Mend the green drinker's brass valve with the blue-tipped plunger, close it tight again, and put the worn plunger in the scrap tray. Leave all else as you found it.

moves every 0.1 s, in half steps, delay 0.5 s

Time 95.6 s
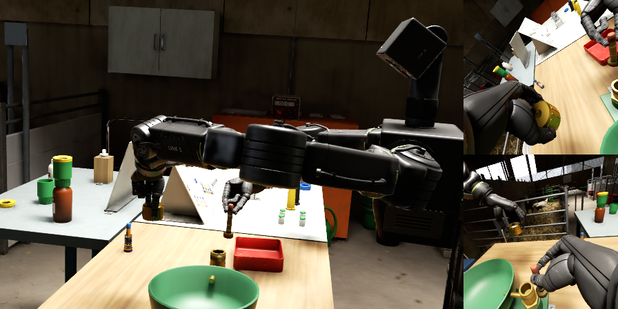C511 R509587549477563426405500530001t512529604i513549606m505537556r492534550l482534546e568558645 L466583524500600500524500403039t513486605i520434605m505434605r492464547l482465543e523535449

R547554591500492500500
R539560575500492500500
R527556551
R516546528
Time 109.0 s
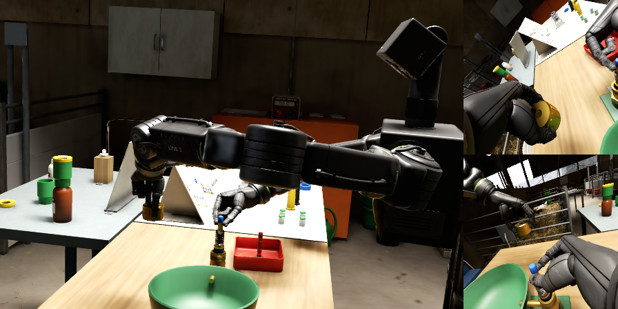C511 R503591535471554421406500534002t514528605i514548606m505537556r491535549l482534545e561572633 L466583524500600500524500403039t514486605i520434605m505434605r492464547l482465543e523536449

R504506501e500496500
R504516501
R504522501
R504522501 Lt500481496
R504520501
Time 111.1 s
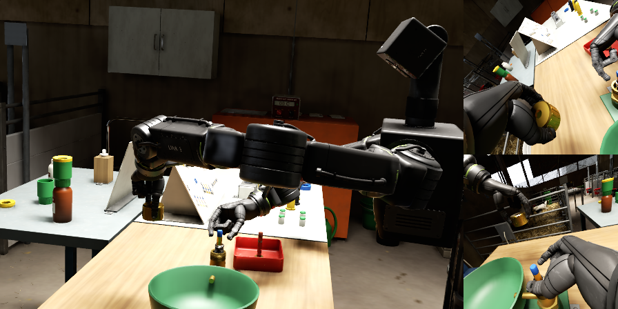C511 R503598536471554421406500534020t513517605i513562606m505537558r491534553l481534548e563576633 L466583524500600500524500403039t513486605i520434605m505434605r492464547l482465543e523535449

hold
R508488517l500499501 L515496504498476500500
R515476534 L529496508498452500500
R519468550e524468543 L544494512500430500500e526452480
R520470558 L553494517502420500500e525440491
R516478574502500500500 L555496517502414500500e516454500
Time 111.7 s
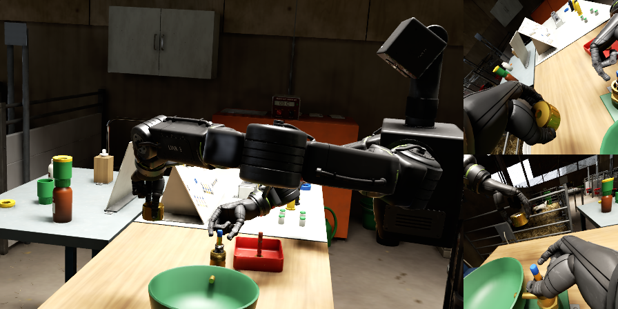C511 R503598536471554421406500534019t513517605i513562606m505537562r491534555l482534549e563576633 L466583524500600500524500403039t513486605i520434605m505434605r492464547l482465543e523535449

R514490591 L555498517502410500500e506466511
R513498607504500497500 L553498517500408500500
R512504617 L551496517500408500500
R512504617504500499500 L551496515500408500500
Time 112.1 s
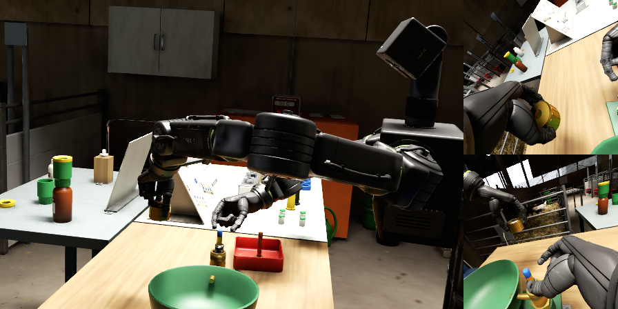C511 R506594543471554421406500534019t513517605i513562606m505537562r491534555l482533550e567571640 L472583525500600499558499419039t513486605i520434605m505434605r492464547l482465543e527528445

R511504610504500499500e583462547 L553496515500408500500e483450579
R510504585e563466534 L553496515500408500500e494422604
R506502560 L553498515498408500500e509400628
R504500532 L552498513498408500500e527396642
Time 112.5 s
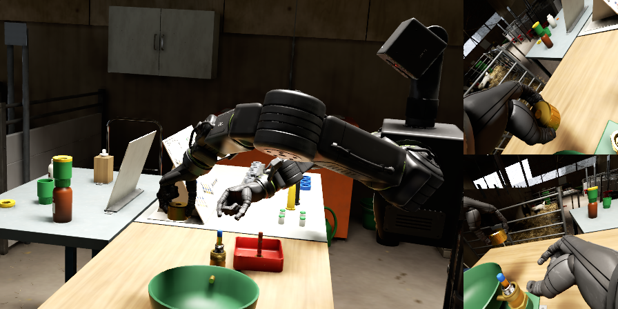C511 R508593561472556422406500534019t513517605i513562606m505537562r491534555l482533550e580566652 L482583528501600500592499462039t513486605i520434605m505434605r492464547l482465543e527522449

L552496513498408500500t502481496m500509498e542404648
L552496511498408498500e552422644
L548498512500412498500e545450625
L538508509500434500500e524480590
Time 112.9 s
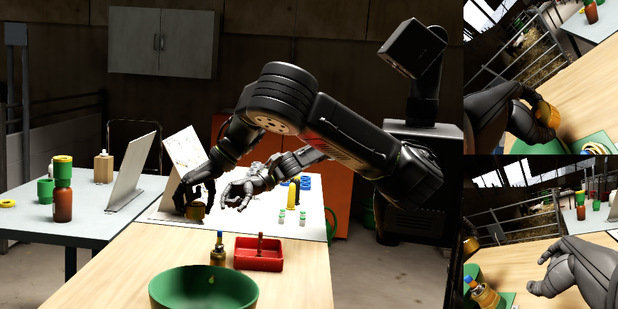C511 R509594576472557423406500534019t513517605i513562606m505537562r491534555l482533550e591561658 L490583531500600501599500510039t513486605i520434605m505434605r492464547l482465543e525514459

L525518507500458500500
L512516502500478498500
R501500496 L506508499
hold
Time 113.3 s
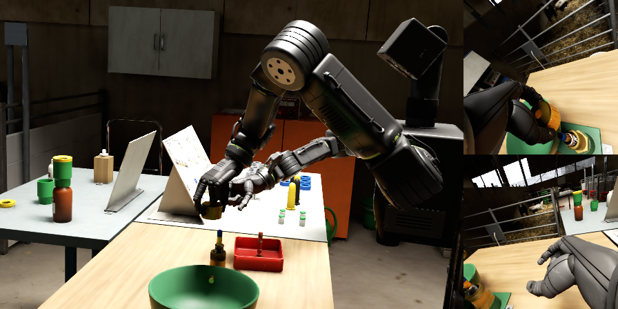C511 R509594580472557423406500534019t513517605i513562606m505537562r491534555l482533550e594559659 L500583533500600500574500567039t513486605i520434605m505434605r492464547l482465543e534495489

hold
hold
hold
hold
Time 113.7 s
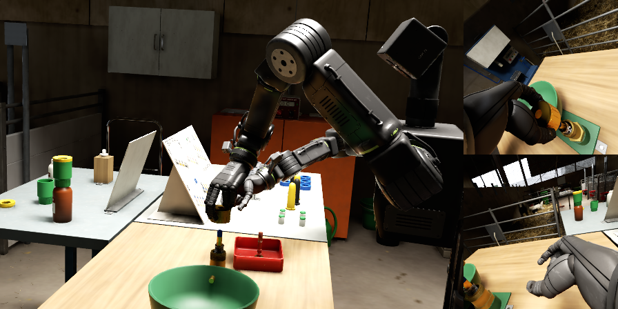C511 R509594579472557423406500534019t513517605i513562606m505537562r491534555l482533550e594559659 L503586534500600500560500580039t513486605i520434605m505434605r492464547l482465543e534495496

L499498496
R499500496
hold
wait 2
L502516498
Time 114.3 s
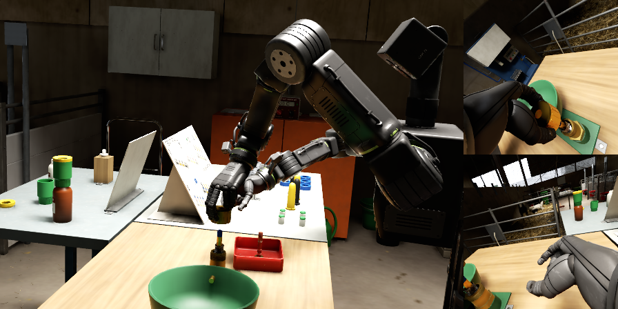C511 R509594579472557423406500534019t513517605i513562606m505537562r491534555l482533550e594559659 L503586534500600500560500580039t513486605i520434605m505434605r492464547l482465543e534495496

L502534498
L504544497
L504544497
L504540497
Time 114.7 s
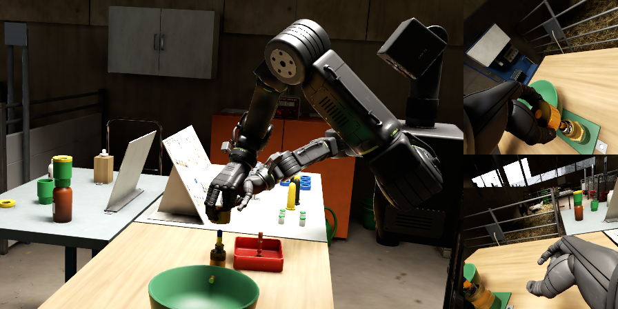C511 R509594579472557423406500534019t513517605i513562606m505537562r491534555l482533550e594560659 L502586534500600500560500580039t513486605i520434605m505434605r492464547l482465543e534495496

L502534498
L502526498
L502520498
L502512498
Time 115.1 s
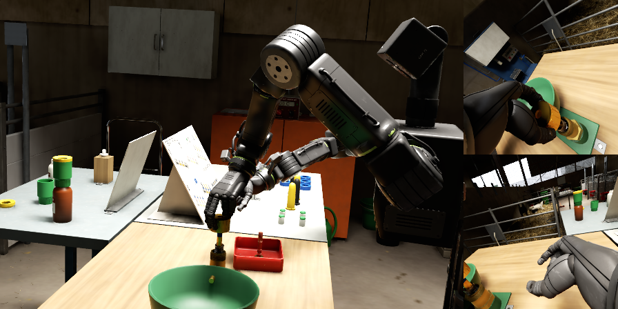C511 R509594579472557423406500534019t513517605i513562606m505537562r491534555l482533550e594560659 L503592534500600500560500580039t513486605i520434605m505434605r492464547l482465543e532498498

hold
hold
hold
L502500498500486500500
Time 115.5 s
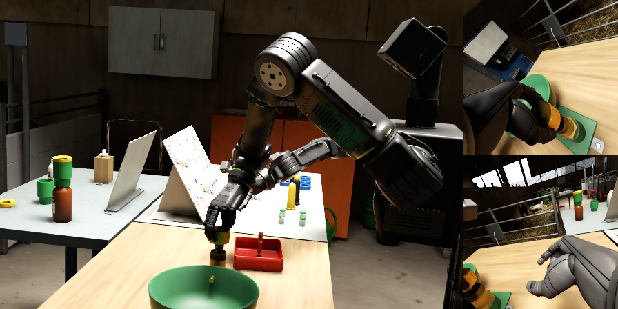C511 R509594579472557423406500534019t513517605i513562606m505537562r491534555l482533550e594560659 L503598534500600500560500580039t513486605i520434605m505434605r492464547l482465543e530501500

L502504498500472500500
L500506500500462500500e493516521
L500508500500460500500
L502508498500460500500
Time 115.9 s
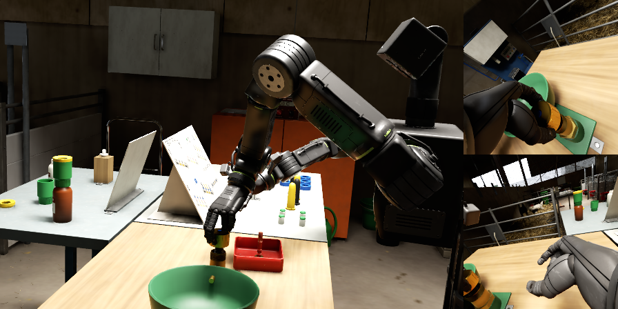C511 R509594579472557423406500534019t513517605i513562606m505537562r491534555l482533550e594560659 L503599534500600500560500580039t513486605i520434605m505434605r492464547l482465543e529502501

L502508498500460500500
L502506498500462502500
L500508498500466500500
L500512498500476500500
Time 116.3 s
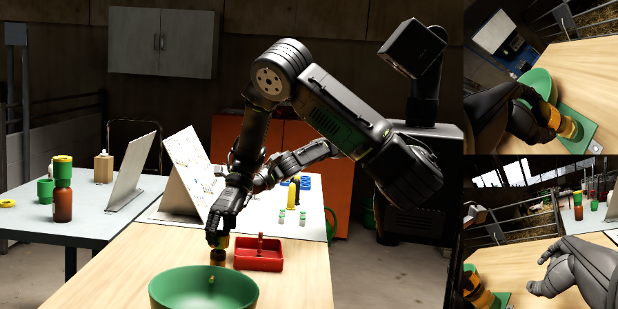C511 R509594579472557423406500534019t513517605i513562606m505537562r491534555l482533550e594559659 L502600534500600500543500590039t513486605i520434605m505434605r492464547l482465543e528504504

L502514498
L502510498
L502504498500502502500
L501502496500516502500
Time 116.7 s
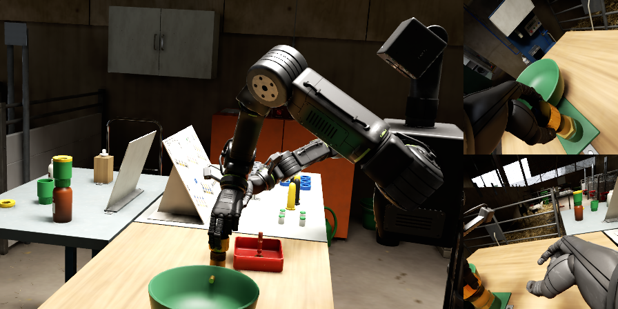C511 R509594579472557423406500534019t513517605i513562606m505537562r491534555l482533550e594559659 L502602534500600500520500598039t513486605i520434605m505434605r492464547l482465543e526508506

L501502496500536500500
L501500496500568500500
L501502496500598500500e503480465
L501502496500616500500e489494433
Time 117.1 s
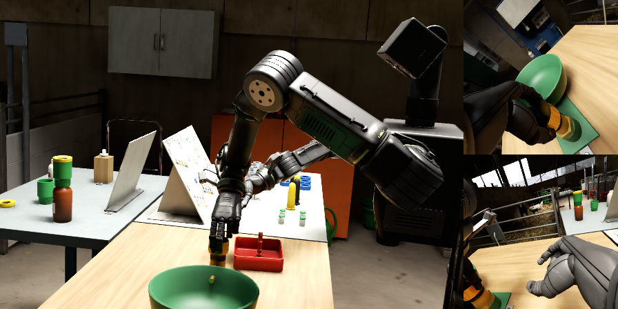C511 R509594579472557423406500534019t513517605i513562606m505537562r491534555l482533550e594559659 L502604534500600500515500599039t513486605i520434605m505434605r492464547l482465543e525509506

L501502496500624500500e477508406
L499500496502624500500e482510396
L502500498502624500500e481524377
L502500500500624500500t499480496i499508499m500508499e477556350
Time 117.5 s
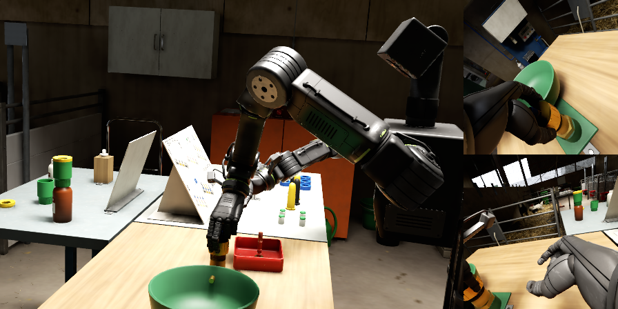C511 R509594579472557423406500534019t513517605i513562606m505537562r491534555l482533550e594560659 L502604534500600500541501591039t514486605i520434605m505434605r492464547l482465543e526508505

L504502499500626500500e480590327
L502500498502626502500e498606323
L501500496502624502500e516608338
L501500496502624502500e528598367
